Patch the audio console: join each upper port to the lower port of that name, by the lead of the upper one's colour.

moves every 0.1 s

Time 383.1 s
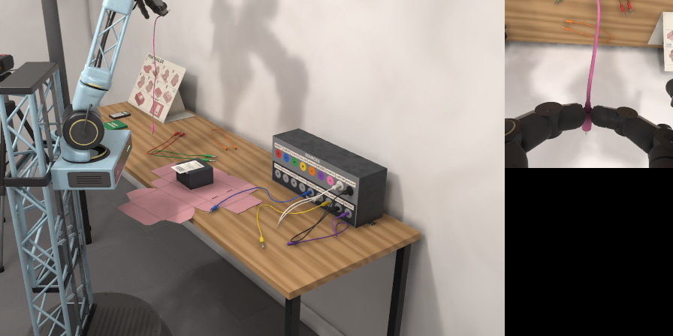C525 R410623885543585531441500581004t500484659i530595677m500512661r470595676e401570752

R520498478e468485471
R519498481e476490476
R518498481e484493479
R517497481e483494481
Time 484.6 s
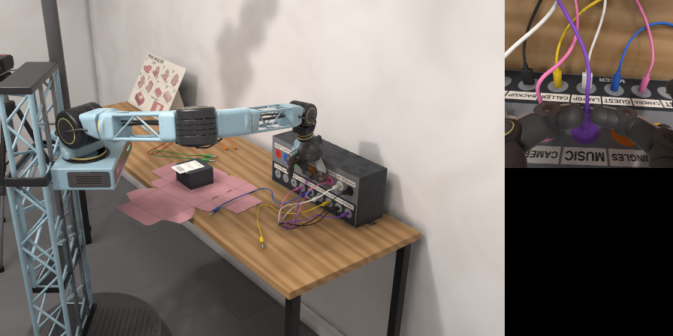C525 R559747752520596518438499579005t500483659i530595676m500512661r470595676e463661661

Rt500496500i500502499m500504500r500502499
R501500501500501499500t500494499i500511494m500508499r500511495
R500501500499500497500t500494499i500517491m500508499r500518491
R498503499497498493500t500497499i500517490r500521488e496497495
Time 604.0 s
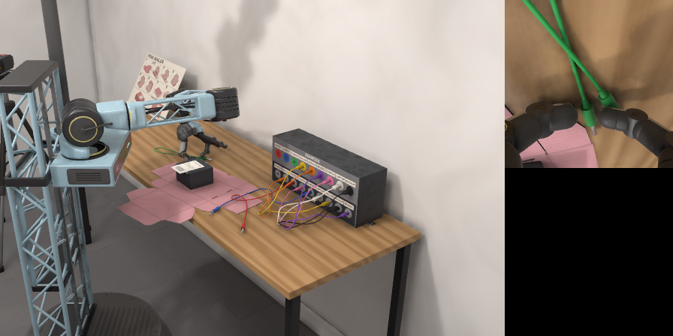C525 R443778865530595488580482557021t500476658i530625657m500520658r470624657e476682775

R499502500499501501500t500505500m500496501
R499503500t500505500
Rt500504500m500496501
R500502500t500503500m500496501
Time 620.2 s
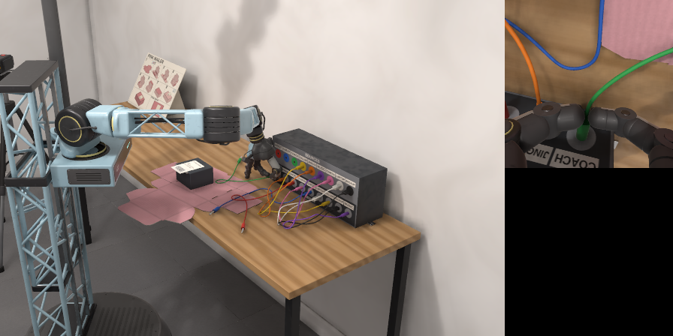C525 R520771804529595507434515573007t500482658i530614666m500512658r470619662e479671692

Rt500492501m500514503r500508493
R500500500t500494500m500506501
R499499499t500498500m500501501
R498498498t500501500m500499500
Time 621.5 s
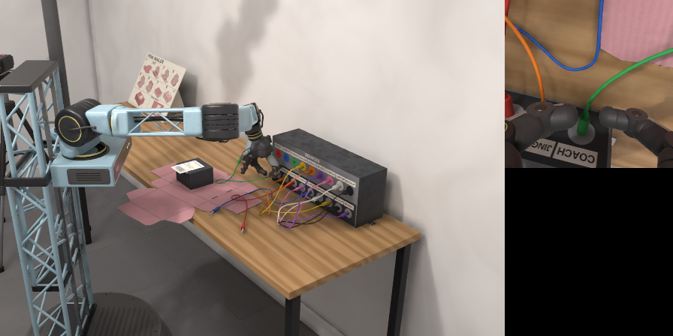C525 R518768803529595506433516573021t500477658i530625657m500521660r470624657e478668690

R483479500e497489496
R476477502t500499500m500501500e497487498
R472479508501498501500e498487501
R470483514502495502500e499491503
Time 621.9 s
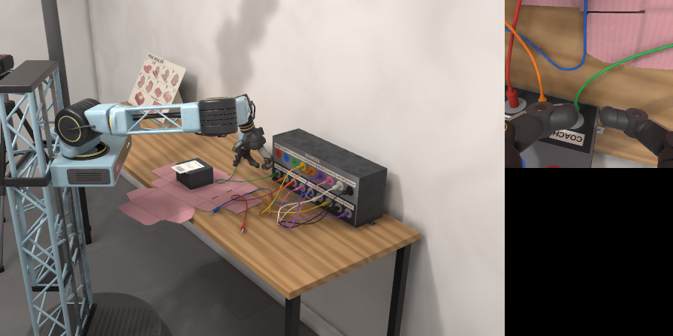C525 R510759804529595507433515573022t500476658i530625657m500521660r470624657e477663689

R470488521503492503500e501497505
R471492528504489504500e503504508
R475496533505486505500e505510510
R477499537505485506500e507516513
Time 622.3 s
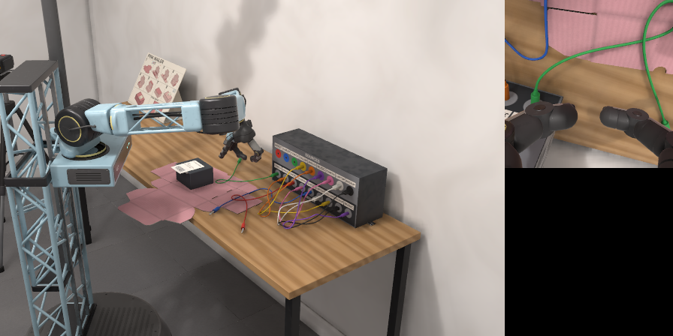C525 R498755815523596516422508562022t500476658i530625657m500522660r470624657e478663692

R478500539505484507500e507516515
R479502540505484507500e508519521
R483503542504484505500e509519527
R487505545503484504500e509516533
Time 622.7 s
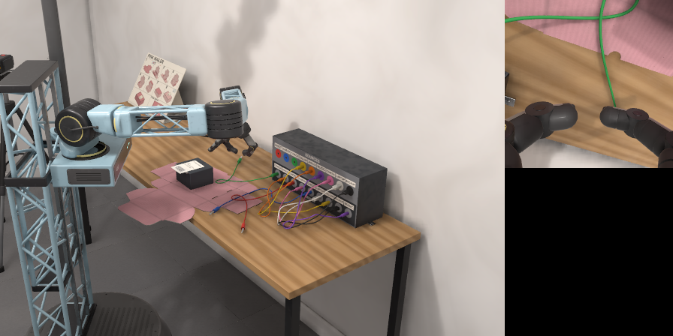C525 R490755829511596525411498546023t500476658i530625657m500522660r470624657e481670700

R493509548502485503500e509516540
R496510549501486502500e508516543
R499509545501487500500e506513541
R499509538500489500500e504514538
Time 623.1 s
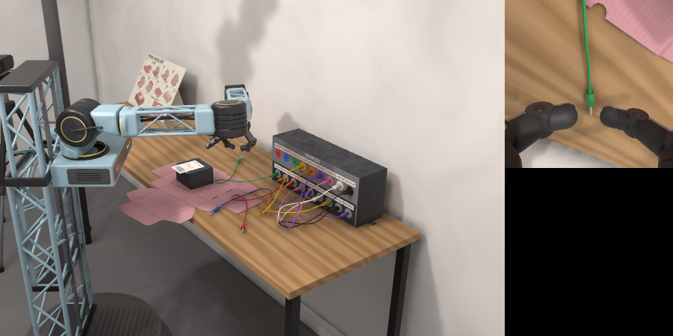C525 R487759849502596528404494526023t500476658i530625657m500522660r470624657e484676718

R500506528500492500500
R500503518501495499500
R500502508501498499500
R500500502
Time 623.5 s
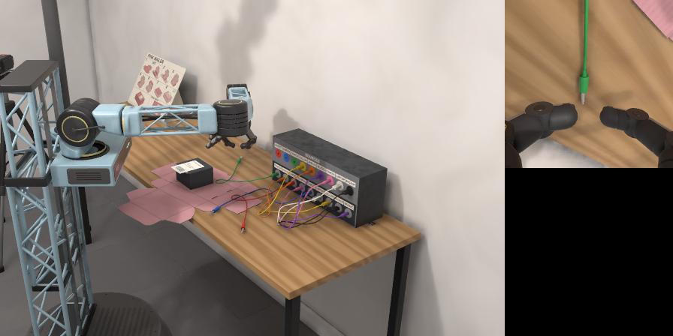C525 R486761860499596528401495515023t500476658i530625657m500522660r470624657e485678726

hold
hold
R501505500
R501512500500501501500
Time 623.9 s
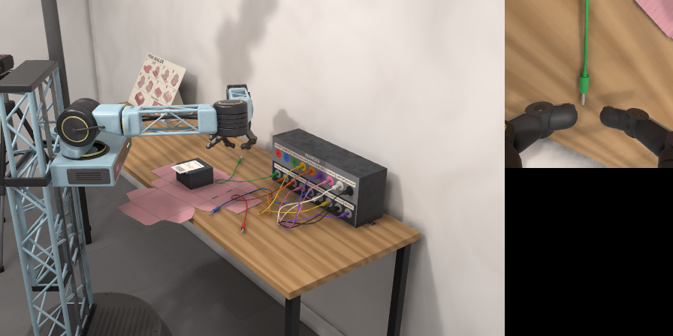C525 R487762860499596528401495516023t500476658i530625657m500522660r470624657e485679727

R502521500500502502500e501516499
R502527500501502502500e501519500
R502528500
R501526500500501500500e499516501
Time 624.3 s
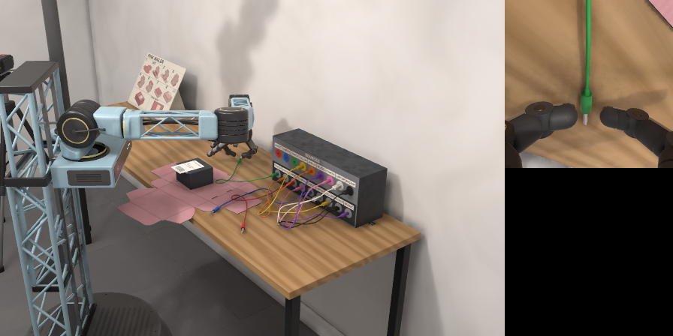C525 R487773860498596528402492518023t500476658i530625657m500522660r470624657e485685727

R500519500500501500500
R499516500
R500511500
R500506500
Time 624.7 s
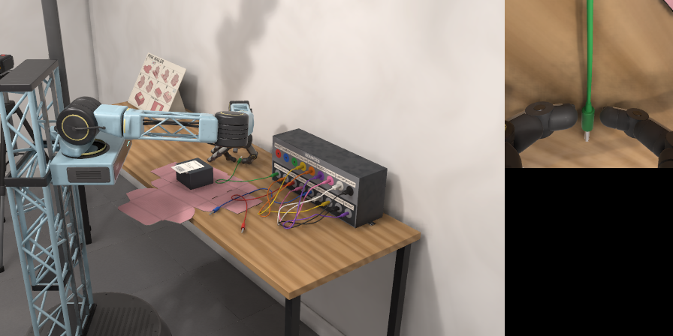C525 R487779860498596528402492519023t500476658i530625657m500522660r470624657e485689728

hold
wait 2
Rt500503501m500496500
Rt500504501m500495500
Rt500504501m500495500
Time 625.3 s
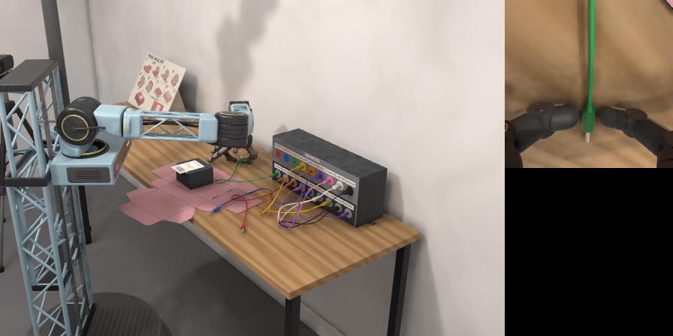C525 R488779860498596528402493519020t500477657i530625657m500520660r470624657e485689728

Rt500504501m500495500
Rm500495500
Rt500503500m500495500
Rt500503500m500498500
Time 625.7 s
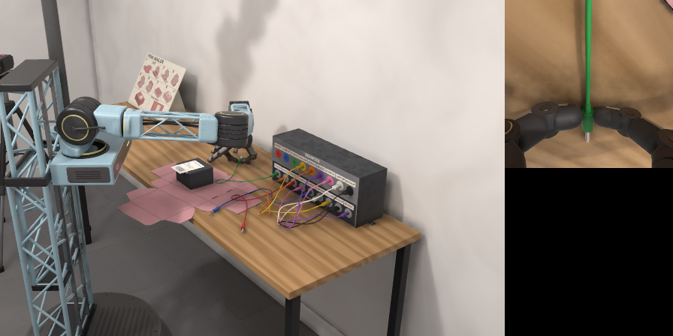C525 R488779860498596528402493519010t500481658i530625657m500515660r470624657e485689728

Rt500501499m500497498r500500501
Rt500504497i500497503m500491494r500495504
Rt500507495i500493506m500485490r500493506
Rt500508495i500491508m500485491r500493506
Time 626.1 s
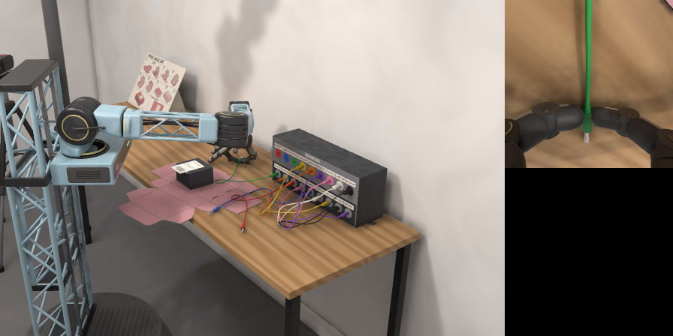C525 R487779860498596528402492519007t500483657i530622659m500513659r470621660e485689728

Rt500507497i500492506m500487494r500492506
R500501500t500506498i500492506m500489495r500492506
Ri500492506r500492506
Rt500507497i500493505m500487493r500492505
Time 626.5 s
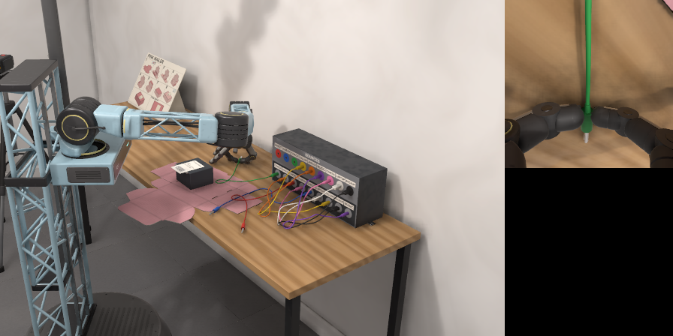C525 R487779860497596528402492518006t500483657i530615665m500512660r470613666e485689728

Rt500508496m500486492r500492505
Rt500509495m500484491r500492505
Rr500492505
Rt500510495m500483490r500492504
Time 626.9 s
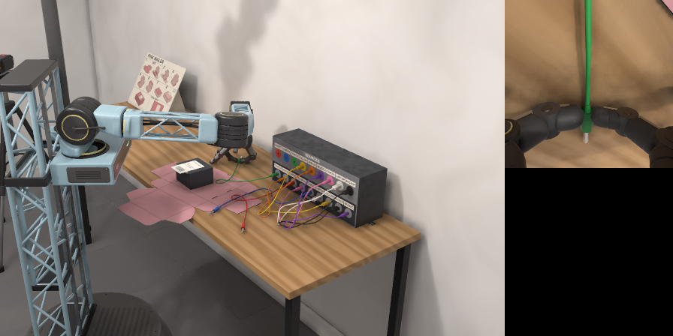C525 R487779860496596528402491518006t500483657i530613667m500512660r470603673e485690728

Ri500495503r500495502
R501501499
R501498499r500497501
R501495500
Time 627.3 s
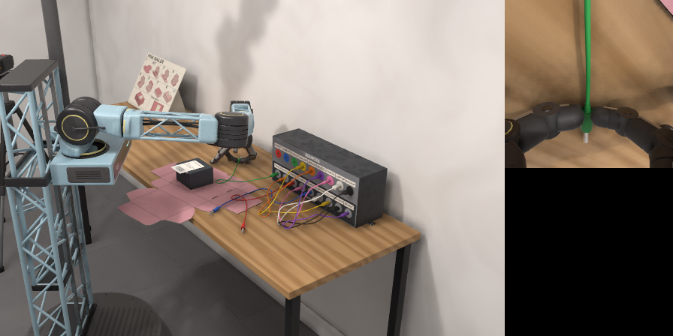C525 R487779860496596528402490519006t500483657i530610669m500512660r470597675e485689727

R501491500
R500486500
R500480500t500509496i500503498m500485492r500499501e500491496
R500479500t500506498i500504497m500490495r500498501e500491497
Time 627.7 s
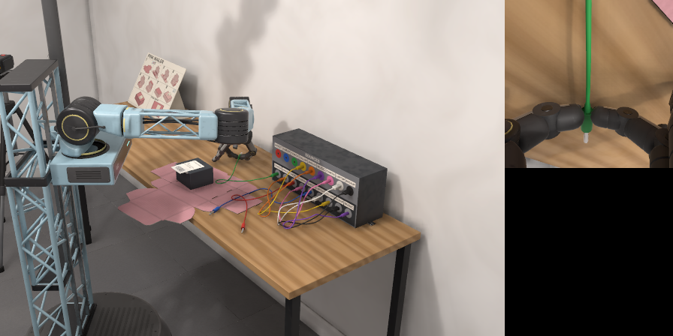C525 R487774860497596528402492519006t500483657i530603674m500512660r470595676e485686727

R501484500t500505498m500492496
R501490500i500505497r500499500
hold
hold
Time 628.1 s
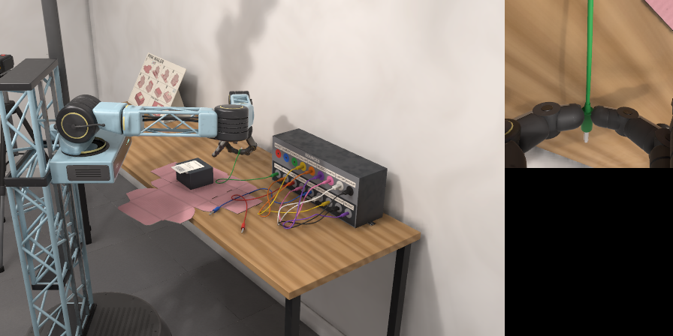C525 R487768860498596528402492519006t500483658i530603674m500512660r470593677e485683727

hold
R499496497
R498491494500501500500
R497484489500502500500
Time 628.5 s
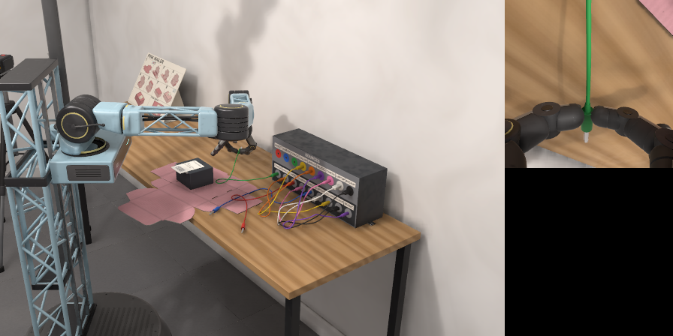C525 R487767859498596528402492519006t500483658i530607671m500512660r470593677e485682726

R496478486500503500500
R496471481500504500500e499484479
R495465478500505500500e498482475
R494462474500505500500e496478473
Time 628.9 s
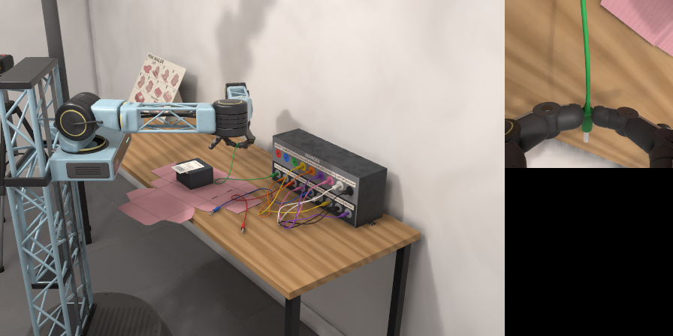C525 R485755852500596529403493525006t500483658i530607671m500512660r470594677e485674718

R494464471500506501500m500491495r500501500e495476471
R495465468500507501500t500506497m500489494e493477467
R498467463500509501500t500507496m500487493e491476464
R499475456499510500500t500506497m500489494e488481459
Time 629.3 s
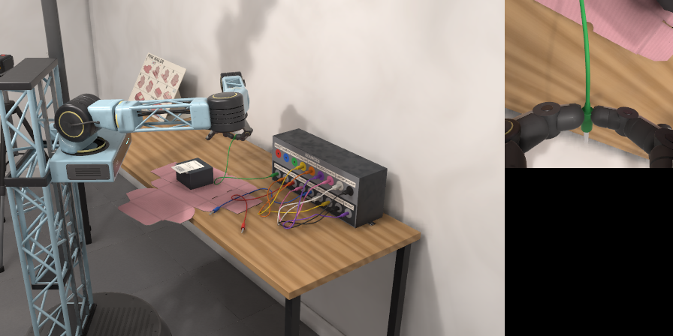C525 R484742839503596529406492534006t500483658i530607671m500512660r470595676e482665704

R501477452499511500500t500507496m500488493e485482454
R502481448500512501500t500508496m500486492e482484451
R504483446500513501500t500509495m500484491e480484449
R505484444500514501500t500510494m500483489e477485449
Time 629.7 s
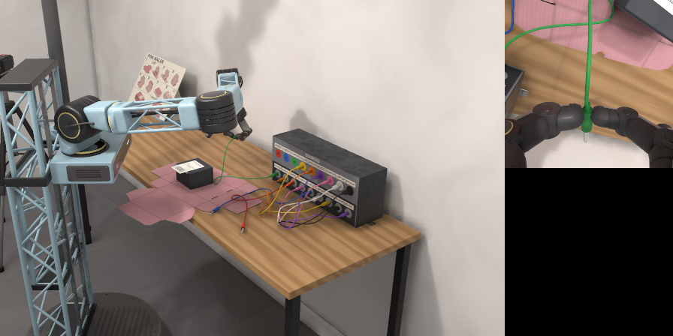C525 R485733818508596528414492550006t500483658i530607671m500512660r470595676e475658683

R504484444499514500500e474486450
R504485444499513500500t500511494m500482489e471487452
R504485445499513500500e469487454
R507489445499512501500e468490455
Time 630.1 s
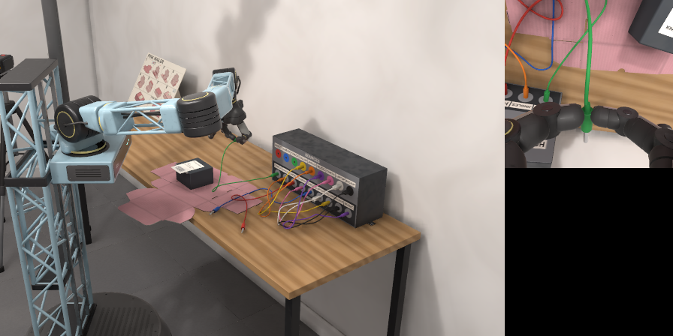C525 R487727795513596526425492566006t500483658i530607671m500512660r470595676e463653662

R510494446499511501500e468495458
R513502448499510501500e469500460
R515507450500509500500t500510495m500484491e471504464
R520513456499507500500t500507497m500488494r500499500e477508472
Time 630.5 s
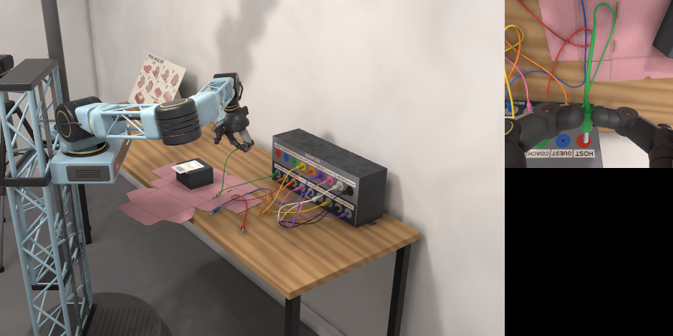C525 R492727773516596524435492576006t500483658i530607671m500512661r470595676e450653646

R525517465499505500500t500505497m500491495e486510482
R531520480498504499500t500506497m500490494e499511496
R534519493497503498500e510507508
R536519506t500507496m500488493r500501500e520507520
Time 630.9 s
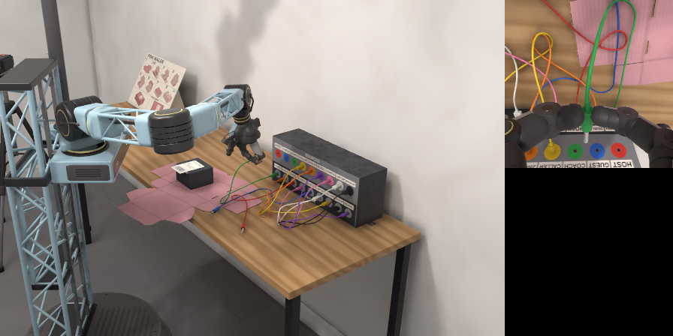C525 R504734763518596521440494580006t500483658i530607671m500512661r470593677e448657642

R537517516497501499500t500508496m500487492e526506527
R535516521497500498500t500509495m500485491e528507530
R531515522t500510495m500483490e525508529
R524512519499500498500t500511494m500482489e519507524
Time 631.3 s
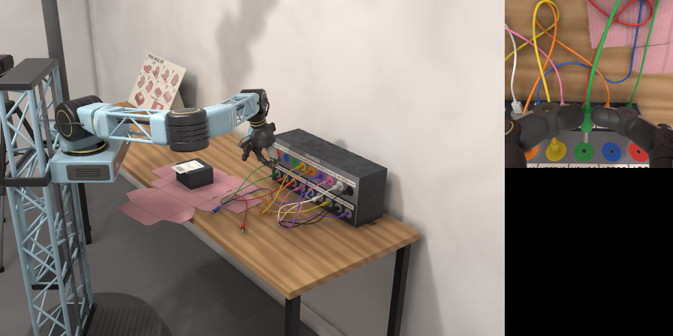C525 R518741770519596518440497580006t500483658i530607671m500512661r470595676e458660653

R518510514e514506518
R512506510e509504512
R507503506t500510495m500483490e506502507
R503502503t500507496m500488493r500499500e503502503
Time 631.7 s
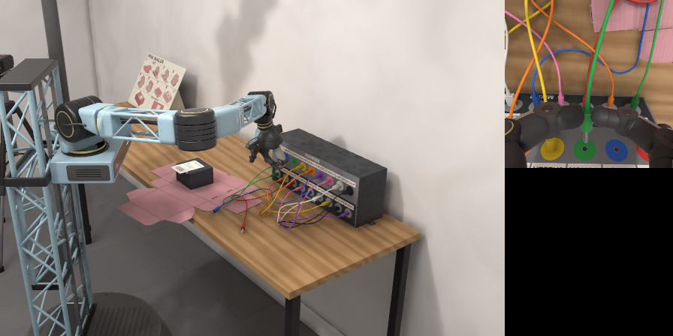C525 R524744775520596517440498580006t500483658i530607671m500512661r470595677e463662658

R501500501500500500500t500505497m500491495e501501502
hold
hold
Rr500501500
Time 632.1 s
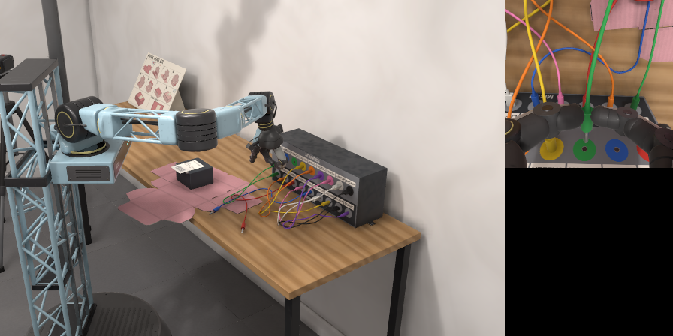C525 R524744775520596517440498580006t500483658i530607671m500512661r470593677e463663659

hold
R502500502t500508496i500501499m500487492r500502499
R505500504t500509495m500485491
R509501506499500501500t500510495m500484490
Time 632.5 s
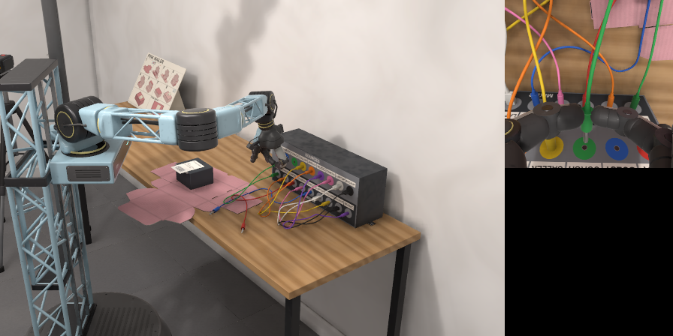C525 R525744775520596517440498580006t500483658i530606671m500512661r470595676e463663660

R512501508498500502500
R513501508r500499500
R510502507
R507503504e505506506
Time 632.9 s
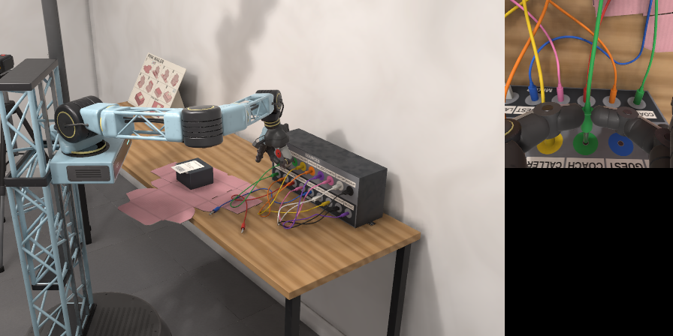C525 R530745779518597515440498580006t500483658i530604673m500512661r470594676e467662665

R506503504
R505503504
R504502503
R504500503
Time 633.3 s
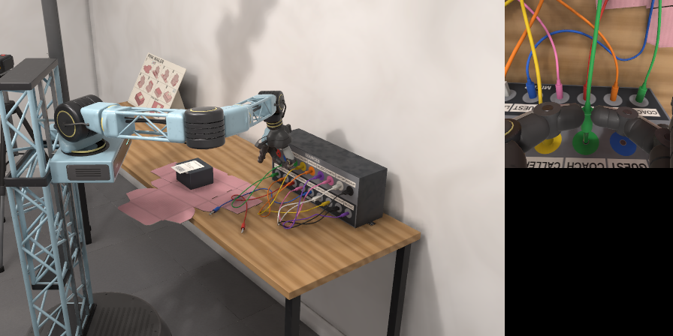C525 R532746780518597516440498580006t500483658i530604673m500512661r470594676e468664667

R504499503
R504499503
R505499504
R506499504
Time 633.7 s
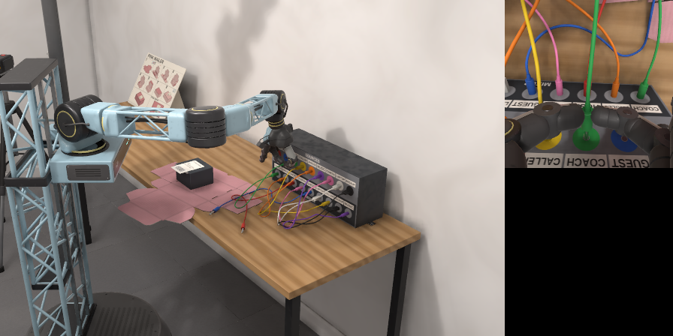C525 R533746781518597515440498580006t500483658i530604673m500512661r470594676e469664669

R506500505t500511494m500482489
R505500504t500510495i500504497m500484490
R505499503t500511494m500481488
R504499503t500513492m500478485
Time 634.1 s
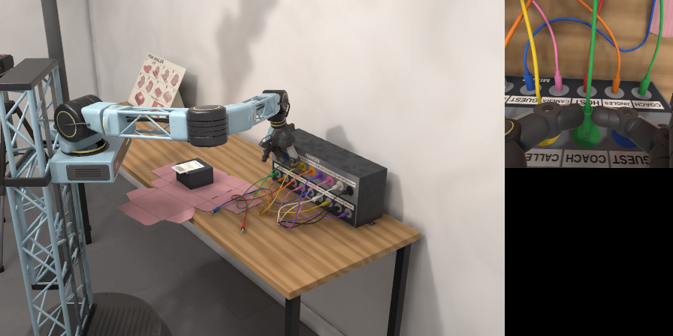C525 R535746783518597515440498580006t500483658i530602674m500512661r470594676e470664671

R503499502t500515491m500475483
Rt500517489m500473480
Rt500519488m500470478
Rt500519487m500469476
R502499501
R501499501
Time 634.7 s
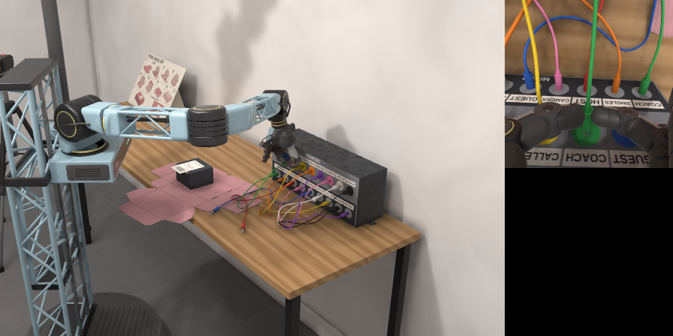C525 R536746783518597516440498580006t500483658i530602674m500512661r470595676e470664671

R501500501t500510494i500503498m500483489
Rt500501500i500501500m500499500e501504501
R501500500t500499500m500501500
hold
Rt500498500m500501500
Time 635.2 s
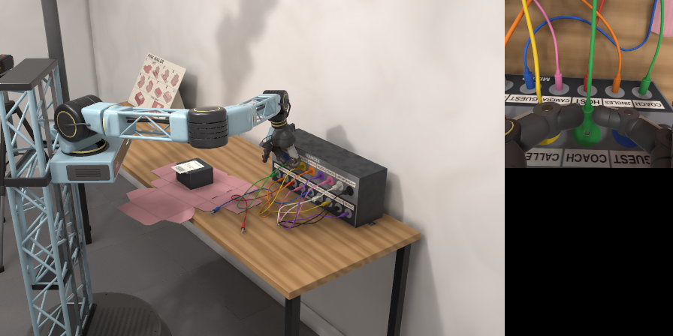C525 R536747783518597516440498580008t500483658i530602674m500514661r470595676e470665670

R500500501m500501500r500502499
R500500500499501499500t500495499i500505497m500506499r500506497
R499501500498500497500t500494499i500513491m500507499r500516492
R497502499497498493500t500496500i500515489r500522488
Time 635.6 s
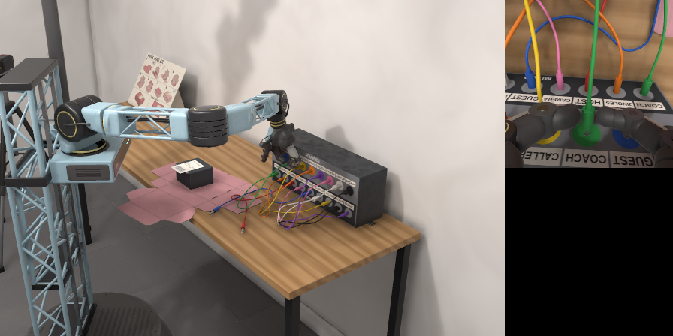C525 R536747783521597514439501579018t500478658i530609669m500519660r470605671e470664671

R495504498495495489500t500498500i500510493r500523485
R494505496494494487500i500511491r500516488e496490496
R495504497495494488500i500509493r500508493
R497503498497496492500
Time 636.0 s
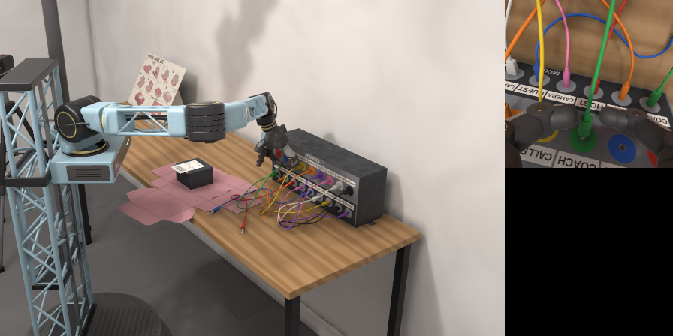C525 R534749782536593510434517573021t500477658i530621660m500521661r470624658e469660670

hold
Ri500502498r500501499
hold
Ri500501499
Rt500504500m500496500
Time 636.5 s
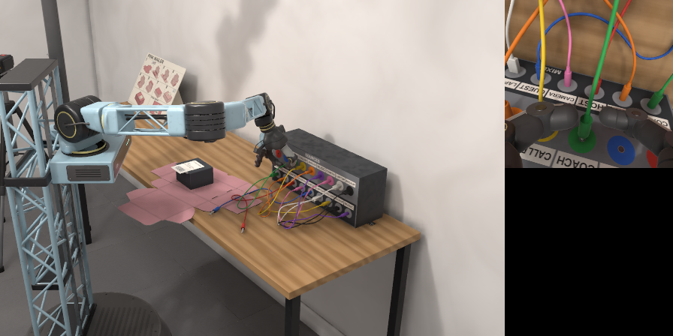C525 R534749782537592510434519573021t500477658i530624657m500521661r470624657e469660669

R499500500t500505500m500494500
hold
Rt500504500m500494499
Rt500503500m500494499
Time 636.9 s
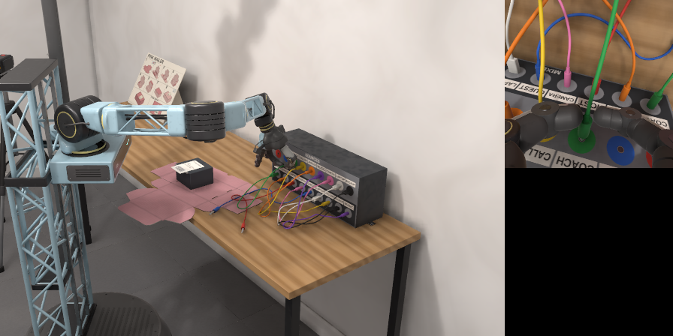C525 R534749782537592510434519573010t500481658i530624657m500515660r470624657e469660669

Rt500503500m500495500
Rt500504500m500495500
Rt500500499m500499500
Rt500506496i500497503m500489494r500497503
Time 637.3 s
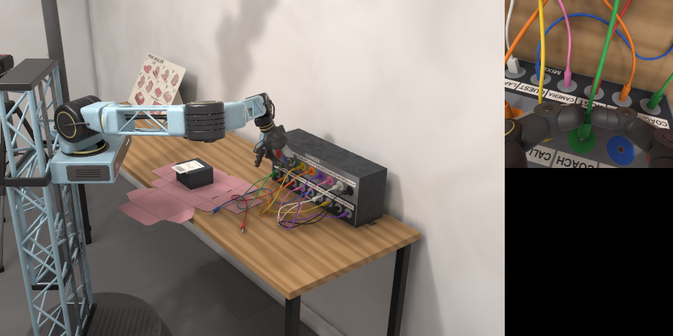C525 R534749782537592510434519573004t500483658i530624657m500511661r470624657e469660669

R500500500t500513492i500493506m500480487r500493506
Rt500518489m500474481
Rt500519488i500492506m500473479r500492506
Rt500519488i500492506m500473479r500492506
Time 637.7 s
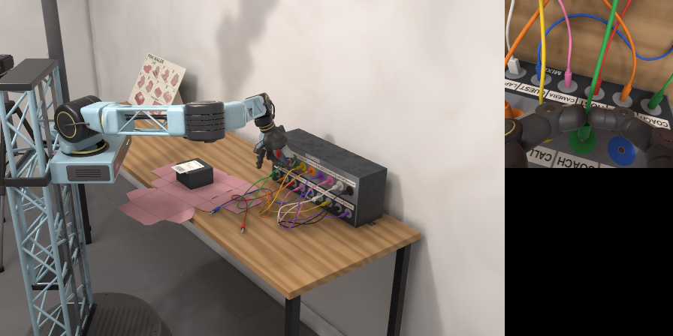C525 R534749781537592510434519573000t500485657i530616664m500508659r470616664e469660669

Ri500492506r500492506
Ri500492505m500472480r500492505
Ri500492505r500492505
Rt500519488i500492505r500492505
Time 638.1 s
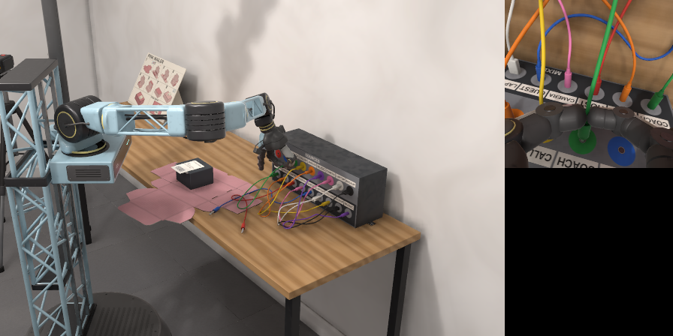C525 R534749781537592510435519573000t500485657i530607670m500508659r470606670e469660669

Ri500492505m500472479r500492505
R500499501
R501499502
R502499503500499499500
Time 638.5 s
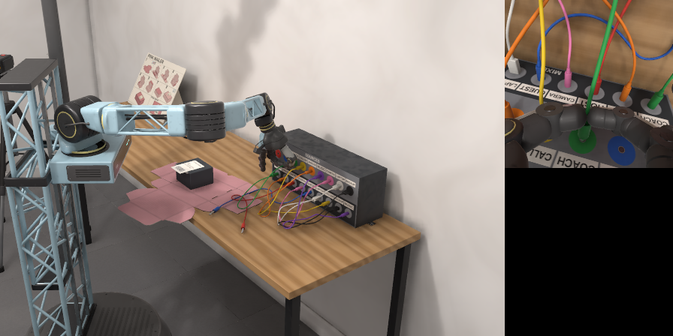C525 R534749781537592510435519573000t500486657i530600675m500508659r470600675e469660669

R503500504
R504500505
R505500506
R506500507
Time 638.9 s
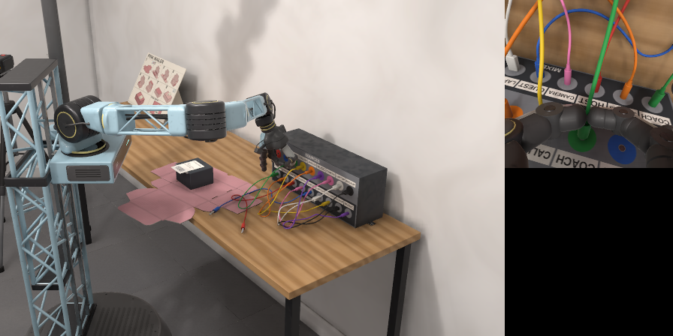C525 R535749782538592510435519573000t500486657i530600675m500508659r470600675e469660670

R506500506
R505499506
R504500505
R503500505
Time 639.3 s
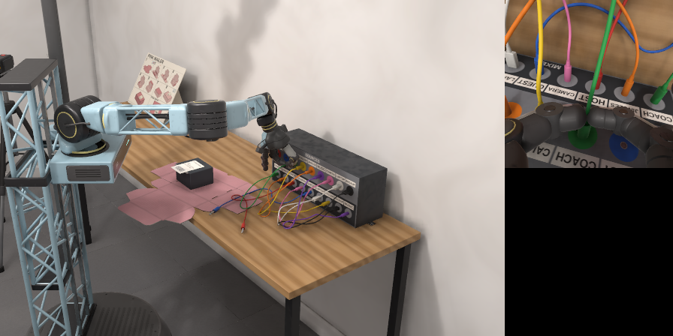C525 R536749784538592510435519573000t500486657i530600675m500508659r470600675e470660672

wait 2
R504500505
R505500506
R506500506e503504505
R506500507
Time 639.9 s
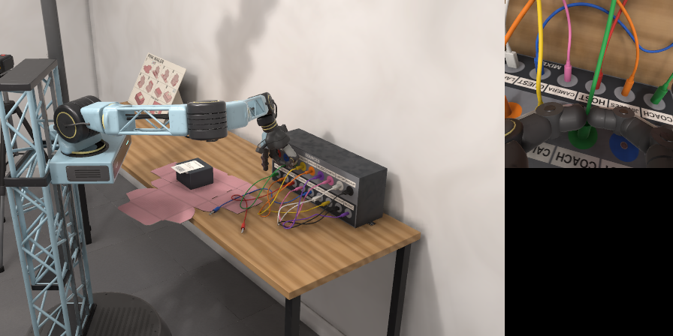C525 R536749784538592510435519573000t500486657i530600675m500508659r470600675e470660672

hold
hold
R504500505
R502499504
R500499502t500513492i500506496m500480486r500506496
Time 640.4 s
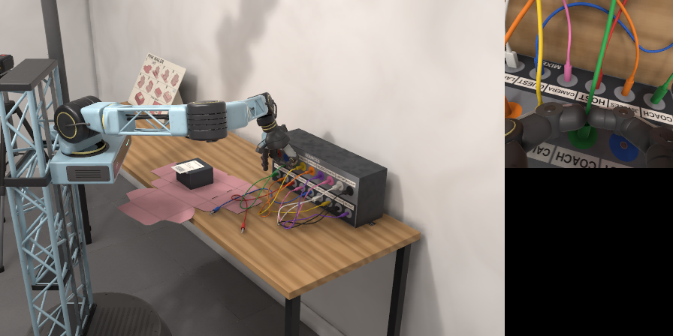C525 R536749784538592510435519573000t500486657i530600675m500508659r470600675e470660672

R499499501t500501498i500513492m500498496r500517489
Rt500493501i500522485m500511501r500518488
R499500501t500492501i500519486m500513501r500516489
R499500501t500492501i500511491m500514502r500512490
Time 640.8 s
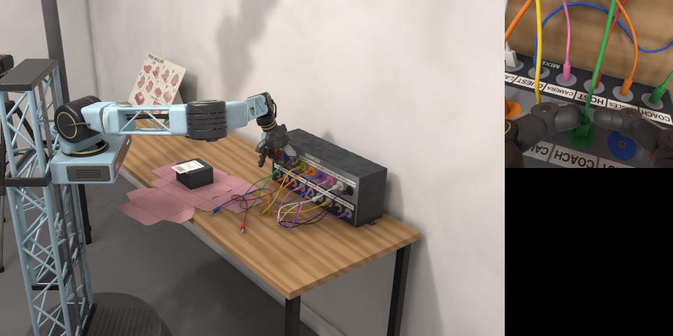C525 R536749784538592510434519573014t500480658i530621661m500517660r470619662e470660672

Rt500493501i500505495m500506501
R499499499t500497500i500505496
R499498499t500500499i500505496m500499500r500504496
R498496498t500501500r500503497
